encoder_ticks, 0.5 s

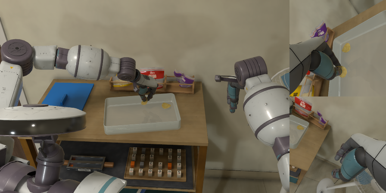R joints 141 73 -84 104 -93 74 -160, 741 -424 227, 0 0 -100, 98 20 0, 31, tips 22 32 153, 30 84 155, 6 83 154. L joints 150 26 -118 94 77 -47 34, 869 4 70, 14 22 -97, -79 62 2, 0, tips 22 -50 152, 24 -69 154, 9 -55 85. Torso joints 284. Camera -256 -485 947, 75 33 -58, 38 -93 -4
3657,2884,1093,3229,992,2894,231,31,22,32,153,30,84,155,6,83,154,3752,2340,701,3113,2929,1517,2433,0,22,-50,152,24,-69,154,9,-55,85,284

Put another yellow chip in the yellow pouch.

3657,2884,1093,3230,993,2894,231,31,22,33,153,30,84,155,6,83,154,3783,2342,720,3102,2982,1491,2392,0,22,-52,152,24,-68,154,9,-55,85,284
